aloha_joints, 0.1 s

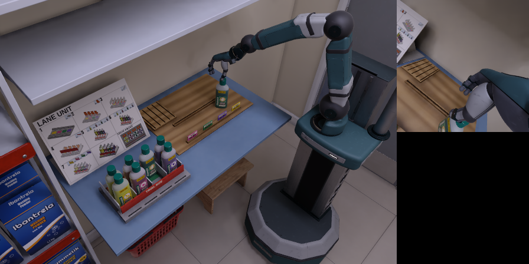R joints 74 8 117 14 15, 227 -503 1092, 18 -4 -98, 6 -100 5, 47, tips 15 16 125, 21 78 125, 4 78 125. Torso joints 647. Base. Camera 1146 356 2022, -47 -50 -72, -74 68 1
[1.294, 0.145, 2.036, 0.245, 0.266, 0.49, 0.015, 0.016, 0.125, 0.021, 0.078, 0.125, 0.004, 0.078, 0.125, 0.647, 0.000, 0.000, 0.000]

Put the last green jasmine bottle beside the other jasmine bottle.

[1.306, 0.139, 2.021, 0.280, 0.245, 0.49, 0.015, 0.016, 0.125, 0.021, 0.078, 0.125, 0.004, 0.078, 0.125, 0.647, 0.000, 0.000, 0.000]
